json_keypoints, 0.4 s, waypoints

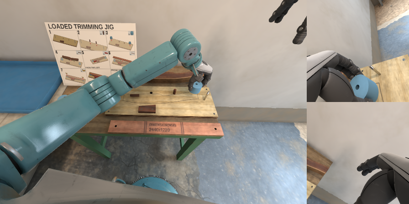R 547 -262 356, 0 0 -100, 100 0 0, 96, tips 15 -12 123, 24 105 124, 6 106 125. L 549 -111 112, -1 1 -100, -62 79 1, 43, tips 16 -16 124, 24 -73 126, 6 -74 125. Base. Camera 170 12 488, 57 10 -82, 17 -99 0
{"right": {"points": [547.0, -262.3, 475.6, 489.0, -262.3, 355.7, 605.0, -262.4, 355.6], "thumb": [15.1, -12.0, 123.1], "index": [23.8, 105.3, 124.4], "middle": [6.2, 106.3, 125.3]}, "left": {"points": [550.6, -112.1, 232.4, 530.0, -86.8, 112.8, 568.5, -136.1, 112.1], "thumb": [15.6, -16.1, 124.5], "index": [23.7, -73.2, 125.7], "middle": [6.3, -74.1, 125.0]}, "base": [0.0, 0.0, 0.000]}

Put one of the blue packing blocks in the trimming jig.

{"right": {"points": [547.0, -262.2, 475.7, 488.9, -262.2, 355.7, 604.9, -262.3, 355.7], "thumb": [15.0, -12.0, 123.1], "index": [23.9, 105.4, 124.3]}, "left": {"points": [564.4, -147.7, 229.9, 548.9, -129.4, 109.8, 579.0, -167.8, 110.0], "thumb": [16.2, -36.2, 121.1], "index": [22.2, -61.7, 123.5], "middle": [6.3, -64.8, 122.6]}, "base": [0.0, 0.1, 0.000]}
